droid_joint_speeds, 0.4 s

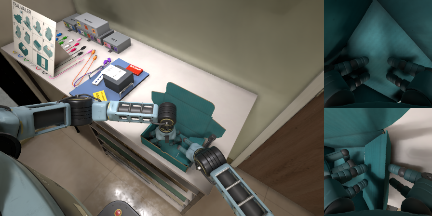R joints 68 46 -95 105 -123 46 -24, 497 -93 909, 36 35 -87, 12 -94 -33, 36, tips 19 -26 112, 19 26 112, -19 32 117, -19 -28 113. L joints 50 12 -67 75 -131 90 9, 478 32 866, 0 0 -100, 69 -72 0, 32, tips 18 24 109, 19 -24 109, -19 -24 109, -19 25 109. Torso joints 785. Base. Camera 177 -160 1591, 49 36 -80, 62 -78 3

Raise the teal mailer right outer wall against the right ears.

[0.10, -0.19, -0.12, -0.05, -0.16, 0.33, 0.17, 0.74, 0.000, 0.002, -0.004, 0.000, -0.004, -0.003, 0.000, -0.006, -0.008, 0.000, 0.005, -0.006, 0.00, 0.00, 0.00, 0.00, 0.00, 0.00, 0.00, 0.70, 0.002, 0.000, -0.002, 0.000, 0.000, 0.000, 0.000, 0.000, 0.000, 0.000, 0.000, -0.002, -0.001, 0.000, 0.000, 0.000]
